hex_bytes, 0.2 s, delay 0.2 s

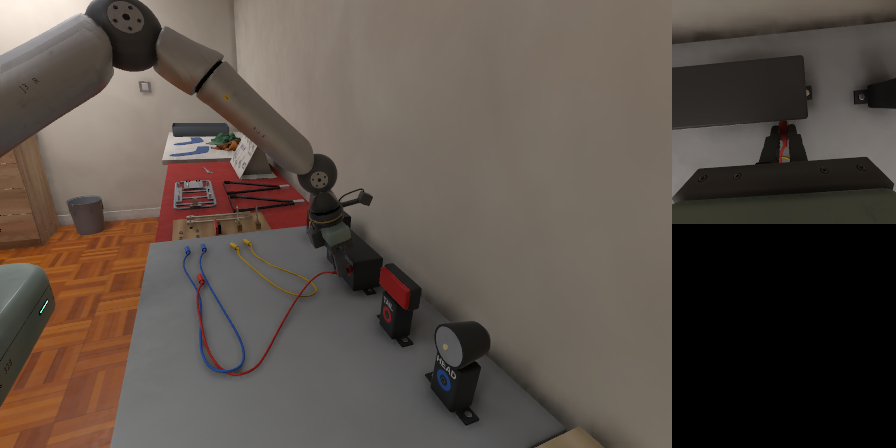R 25 375 669, 24 97 9, 38 0 -93, 11. Base. Camera 424, 2 37 93, 100 -4 0

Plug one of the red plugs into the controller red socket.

81580B804800800800FF2800800800
